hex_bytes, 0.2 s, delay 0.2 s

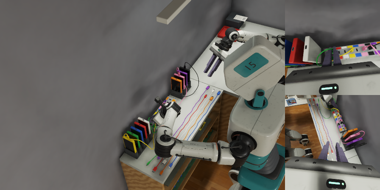R 245 1314 1384, -50 83 -26, -49 -3 87, 28. L -112 1467 1182, -54 76 36, 55 0 83, 7. Base. Camera 1544, -8 72 69, 99 11 0

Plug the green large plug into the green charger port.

800800800800800800C837D8803821800800800FFF800800800
